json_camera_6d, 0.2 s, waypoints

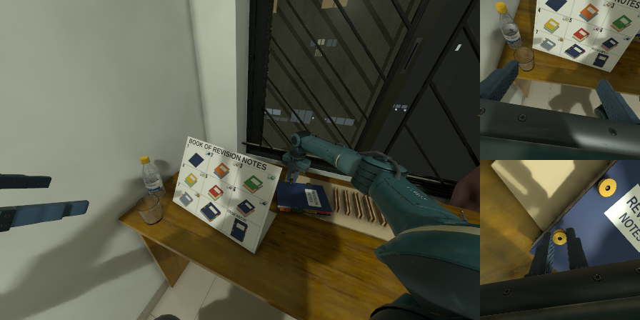R 245 89 758, 0 83 56, 72 38 -57, 19. L -304 56 265, 31 13 94, 90 28 -34, 110. Base. Camera 1306, 0 -84 -55
{"right": {"position": [0.245, 0.089, 0.758], "rotation": [0.690, -0.404, 0.600, 0.724, 0.384, -0.573], "gripper": 0.019}, "left": {"position": [-0.304, 0.056, 0.265], "rotation": [0.311, -0.950, 0.032, 0.898, 0.282, -0.339], "gripper": 0.110}, "base": [0.000, 0.000, 0.000]}

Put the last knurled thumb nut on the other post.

{"right": {"position": [0.245, 0.089, 0.758], "rotation": [0.503, -0.481, 0.718, 0.864, 0.281, -0.417], "gripper": 0.000}, "left": {"position": [-0.303, 0.056, 0.265], "rotation": [0.311, -0.950, 0.032, 0.898, 0.282, -0.339], "gripper": 0.110}, "base": [0.000, 0.000, 0.000]}
